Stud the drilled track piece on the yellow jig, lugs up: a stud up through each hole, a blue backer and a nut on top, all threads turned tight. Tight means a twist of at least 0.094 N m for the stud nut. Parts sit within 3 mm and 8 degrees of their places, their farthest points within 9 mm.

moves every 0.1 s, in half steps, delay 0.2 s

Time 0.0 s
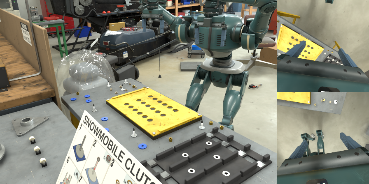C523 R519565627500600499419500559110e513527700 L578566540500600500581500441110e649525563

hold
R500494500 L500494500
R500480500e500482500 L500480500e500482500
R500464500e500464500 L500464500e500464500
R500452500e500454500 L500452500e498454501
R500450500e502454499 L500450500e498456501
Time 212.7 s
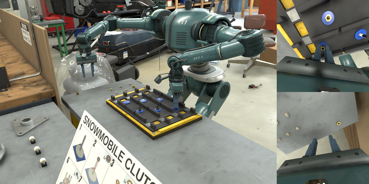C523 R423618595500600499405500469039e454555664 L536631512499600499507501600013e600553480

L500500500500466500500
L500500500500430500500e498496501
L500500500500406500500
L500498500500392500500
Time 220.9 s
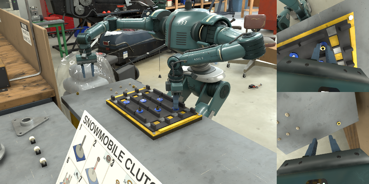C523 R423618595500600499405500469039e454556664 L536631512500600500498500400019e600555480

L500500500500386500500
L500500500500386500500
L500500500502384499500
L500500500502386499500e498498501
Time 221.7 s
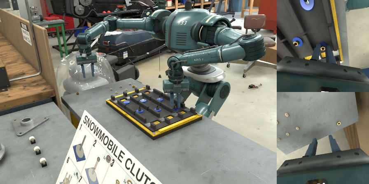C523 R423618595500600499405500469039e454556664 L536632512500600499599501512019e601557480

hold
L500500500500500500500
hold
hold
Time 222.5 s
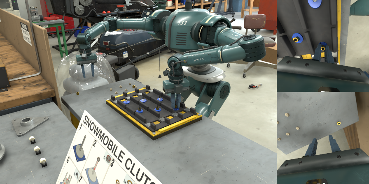C523 R423618595500600499405500469039e454556664 L536632512500600499599501512012e601557480

L500500500500612500500e496490500
L500500500500614500500
L500500500500614500500
L500500500500616500500
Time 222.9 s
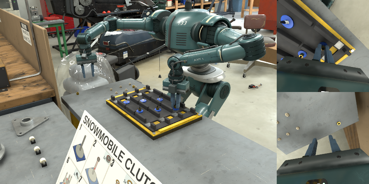C523 R423618595500600499405500469039e454556664 L536632512500600500579500439012e601556480

L500500500500616500500
L500500500501616502500e503494501
L500500500501614502500
L500500500498614501500
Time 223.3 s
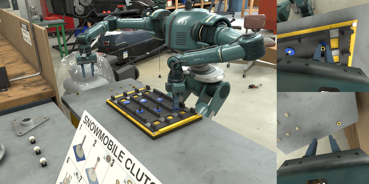C523 R423619595500600499405500469039e454556664 L536632512500600500507500400012e601556480

L501500502498614501500e497494499
L501500502500616500500
L501500502500616500500
L501500502500614500500
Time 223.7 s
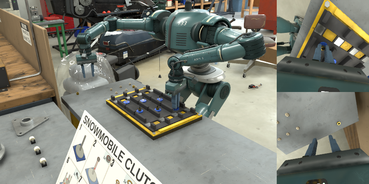C523 R423618595500600499405500469039e454556664 L536632512499600499439499421012e601555480

L501500502500614500500e500494500
L501500502500616500500
L501500502500616500500
L501500502500614500500e496492500
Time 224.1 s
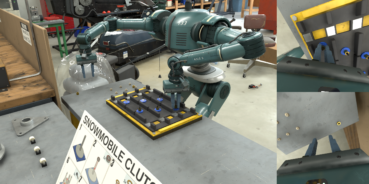C523 R423619595500600499405500469039e454556664 L536632512499600499400499502012e600555480

L501500502500614500500
L501500502500614500500
L501500502502616499500
L501500502502614499500e500496500
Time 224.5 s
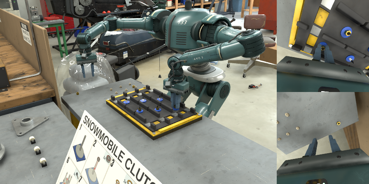C523 R423618595500600499405500469039e454556664 L536632512499600499435500576012e600553480

L501500502500604500500
L501500502500588500510
L501500502500554500507
L500500500500514500500
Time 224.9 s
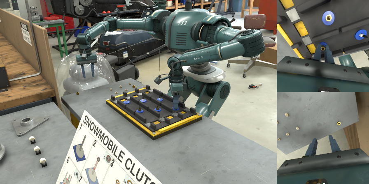C523 R423619595500600499405500469039e454556664 L536632512499600499507501600012e599553480

L499500498500466500500
L499500498500428500500e500498500
L500500500500404500500
L500500500500392500500
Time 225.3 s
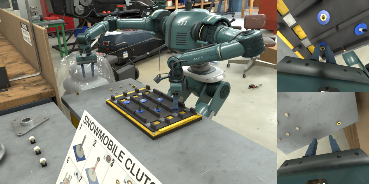C523 R423618595500600499405500469039e454556664 L536632512500600499505501600019e600553480

L500500500500386500500e502500499
L500500500502384499500
L500500500500386500500
L502500499500386500500
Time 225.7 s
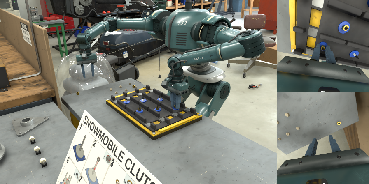C523 R423618595500600499405500469039e454556664 L536632512499600499433500574019e600553480

L500500500500386500500e500498500
L500500500502384499500
L498500501500384500500
L500500500500386500500
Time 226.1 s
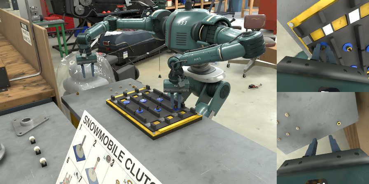C523 R423618595500600499405500469039e454556664 L536632512499600499400499501019e600554480

L500500500500386500500
L500500500502386499500e498500501
L500500500502386499500
L500500500500384500500
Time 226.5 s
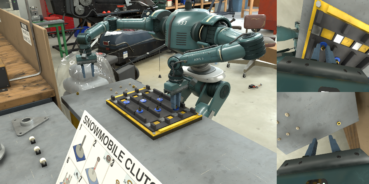C523 R423618595500600499405500469039e454556664 L536632512499600499425499434019e601555480

L502500499499384498500
L500500500500386500500e500500500
L500500500500386500500
L500500500500386500500
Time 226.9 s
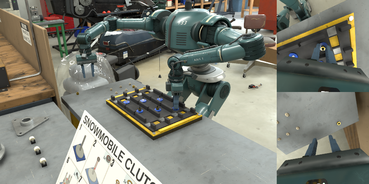C523 R423618595500600499405500469039e454556664 L536632512500600499510499400019e601556480

L500500500502384499500
L499500498500384500500e500498500
L500500500500386500500
L498500501500388500500
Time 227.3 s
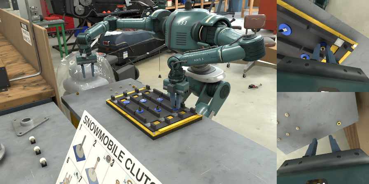C523 R423619595500600499405500469039e454556664 L536632512500600500580500440019e601557480

L500500500500396500500
L500500500500412500500
L500500500500446500500
L500500500
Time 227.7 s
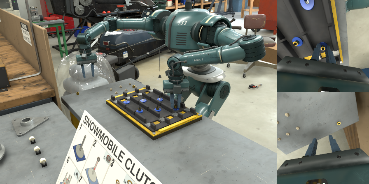C523 R423618595500600499405500469039e454556664 L536632512500600499599500513019e601557480

hold
L500500500501500502487
hold
hold
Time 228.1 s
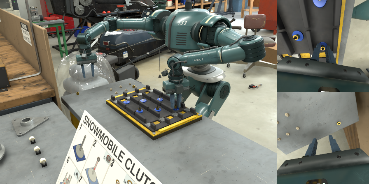C523 R423618595500600499405500469039e454556664 L536632512500600499596500529018e601558480

hold
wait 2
Re501500502 L500500500500532500500e496492500
L500500500500566500500
L500500500500592500500
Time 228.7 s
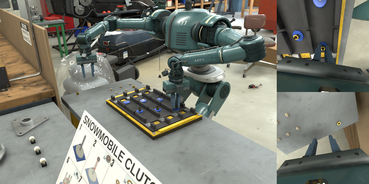C523 R423618595500600499405500469039e454556664 L536632512499600500596501529012e602558480

L500500500500606500500
L500500500500612500500e500494500
L501500502500614500500
L501500502498616501500
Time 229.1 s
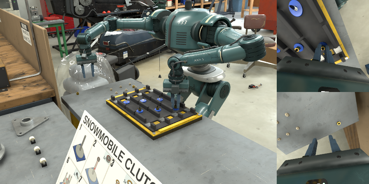C523 R423619595500600499405500469039e454556664 L536632512499600500598501479012e601557480

L501500502500616500500e496494500
L500500500500616500500
L500500500500614500500
L500500500500614500500
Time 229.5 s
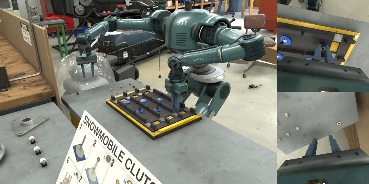C523 R423618595500600499405500469039e454556664 L536632512499600499541500409012e601556480

L501500502500616500500e500496500
L501500502500616500500
L501500502500614500500e496490500
L501500502500614500500
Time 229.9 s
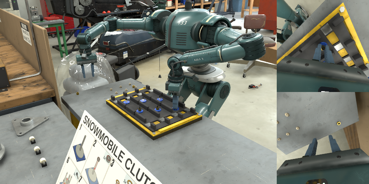C523 R423619595500600499405500469039e454556664 L536632512500600499460499408012e600556480

L500500500500614500500
L500500500500614500500
L500500500500616500500
L501500502500616500500e500494500
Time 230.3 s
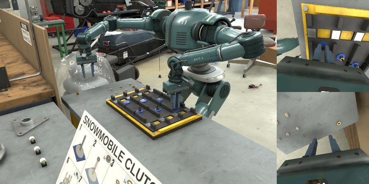C523 R423619595500600499405500469039e454556664 L536632512500600499405499468012e600554480

L501500502500614500500
L500500500500614500500
L500500500500614500500e496494500
L500500500500602500500
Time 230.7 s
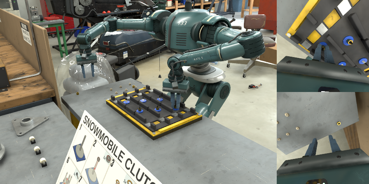C523 R423619595500600499405500469039e454557664 L536632512500600499412500548012e600554480

L500500500501584502500
L500500500501552502493
L500500500500522500493
L500500500500506500493
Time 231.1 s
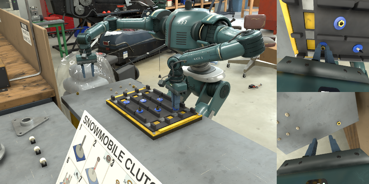C523 R423619595500600499405500469039e454556664 L536632512500600499465500594014e600553480

hold
L500500500500500500500
hold
hold
L500500500500500500510
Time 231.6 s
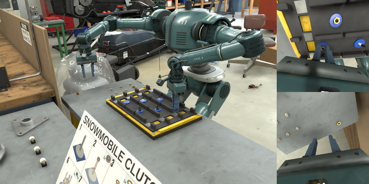C523 R423618595500600499405500469039e454556664 L536632512499600500474500597014e600553480

L500500500500500500507
hold
hold
hold
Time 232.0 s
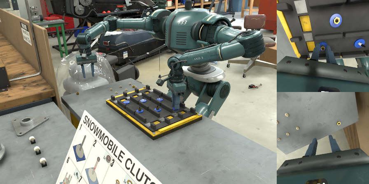C523 R423618595500600499405500469039e454556664 L536632512499600499474500597021e600553480

hold
R497504499500498500483 L500490500
R494508496500492500500 L502476499
R484518490500476500500 L505454491499496498500
R472528483500460500500 L513438476499490498500
R461538475500444500500 L526446452500480500500
R454542469500432500500 L539468430500472500500
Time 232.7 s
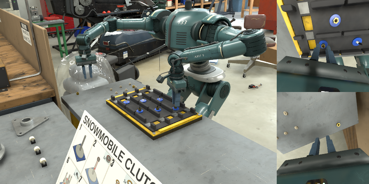C523 R421620594500600499408500461022e453557662 L537627512500600499473501596021e602552480

R450542466501428502500 L549486414500466500500
R452540470501432502500 L551496408500464500500
R462534476500448500500 L552500406500462500500
R474526484500464500500 L554500405499462498500
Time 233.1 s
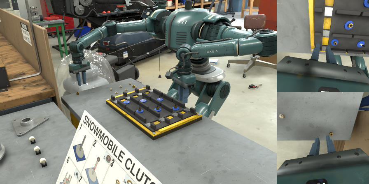C523 R412629588500600500434500425022e453563650 L544619498500600500456500590021e618555484

R487516491499480503500 L554500405499462498500
R494510496 L553500403497462499500e536520523
Re499496498 L551500404498462501500e526520516
R498504501500500500500 L550500407500464500500e517514512
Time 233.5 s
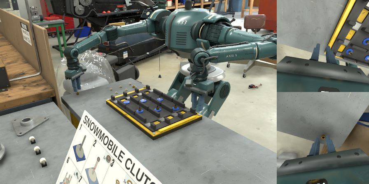C523 R406635585500600500459500409022e454567641 L556618478500600500433500574021e630560489

L548498412499466498500e508506507
R501504502 L544500425497470499500
R500502500 L529500450497480499500
L515500472498488501500
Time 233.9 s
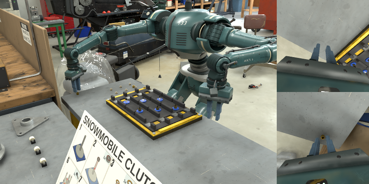C523 R406636585500600500459500409022e454567640 L566618459500600500415500553021e634563492

L504498489
hold
hold
hold
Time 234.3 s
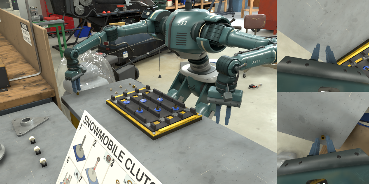C523 R406636585500600500459500409022e454567640 L571618452499600499410500544021e635563492

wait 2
R500502500
R500506500
R500512500
R500516500
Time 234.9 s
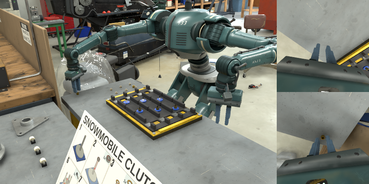C523 R406636585500600500459500409022e454567640 L571618452499600499410500544021e635563492

R500518500
R500514500
R502508499
hold
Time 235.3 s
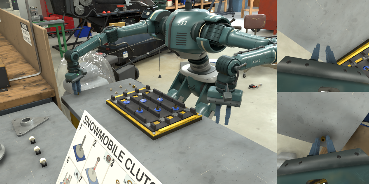C523 R406639585500600500459500409022e455569640 L571618452499600499410500544021e635563492

hold
R500500500500502500478
hold
hold
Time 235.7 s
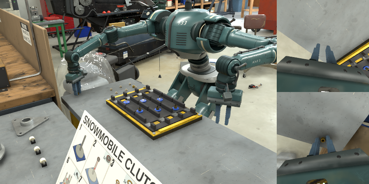C523 R406640585500600500459500409022e455569640 L571618452499600499410500544021e635563492

hold
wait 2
R504492498497496499500
R508482494497492499500
R523458484500482500500
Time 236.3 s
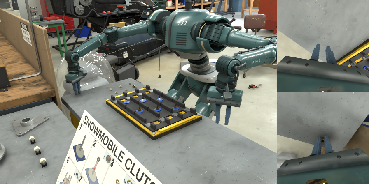C523 R406640584500600500459500409012e455569640 L571618452499600499410500544021e635563492

R542440473500468500500
R560430459500454500500
R572436452500446500500e498460501
R579456448500442500500
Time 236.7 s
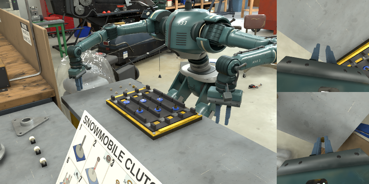C523 R412630580500600499475499403012e454565642 L571618452499600499410500544021e635563492

R581478447500440500500
R580492445500440500500 L500500500
R580496445500440500500
R580500445500440500500e508496463
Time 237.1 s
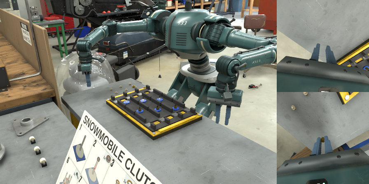C523 R429622569500600499518499402012e454559641 L571618452499600499410500544021e635563492

R580500445499440498500e510496462
R580500445499442498500e512498456
R581500447500442500500e515500453
R581500447500440500500e518502449
